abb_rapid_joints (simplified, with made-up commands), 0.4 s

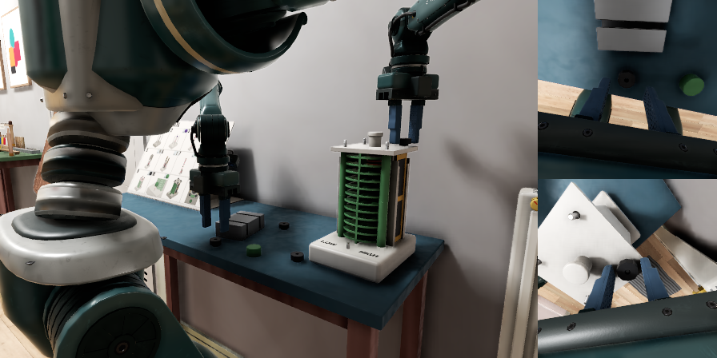R joints 107 44 -107 99 -79 83 165, 477 -208 244, 0 0 -100, 92 -39 0, 35. L joints 91 20 -132 134 -121 61 130, 226 93 51, 0 0 -100, 16 -99 0, 46. Torso joints 398. Base. Camera -184 -521 285, 67 72 -18, 73 -68 0
T_ROB_R: MoveAbsJ [106.5,44.2,-106.9,98.6,-79.2,83.0,165.2], v10, fine, tool0;
T_ROB_R: g_MoveTo 35.5;
T_ROB_L: MoveAbsJ [90.9,20.1,-131.6,133.7,-120.6,60.5,130.4], v10, fine, tool0;
T_ROB_L: g_MoveTo 46.0;
Set_torso [397.9];
Set_base [0.0,0.0,0.0];

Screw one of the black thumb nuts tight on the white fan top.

T_ROB_R: MoveAbsJ [105.2,44.6,-105.0,98.6,-79.9,84.2,117.4], v20, fine, tool0;
T_ROB_L: MoveAbsJ [91.1,20.2,-131.5,133.9,-120.5,60.6,130.4], v10, fine, tool0;
Set_torso [396.7];
Set_base [-0.1,0.0,0.0];
